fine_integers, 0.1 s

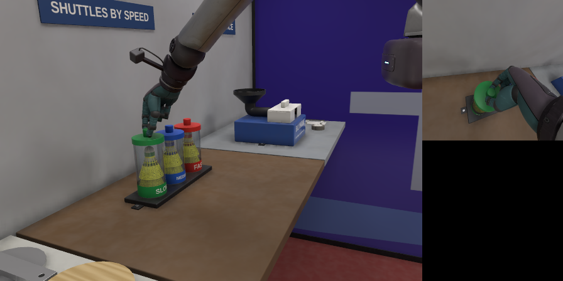R 690 63 983, 20 22 -96, 74 -68 0, 10, tips 15 29 124, 16 61 125, 6 45 63, -10 43 56, -22 41 51. Base. Camera 229 798 1172, 35 -90 -25, -93 -36 -4
69049,6277,98337,-27386,-12033,-4100,954,1508,2864,12382,1560,6111,12517,642,4526,6287,-1035,4260,5612,-2171,4107,5122,0,0,0

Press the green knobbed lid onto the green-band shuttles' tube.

69015,6227,97158,-27384,-12047,-4098,0,1601,4164,12054,1763,4811,12095,638,4535,6289,-1057,4283,5587,-2123,4108,5113,12,-3,0
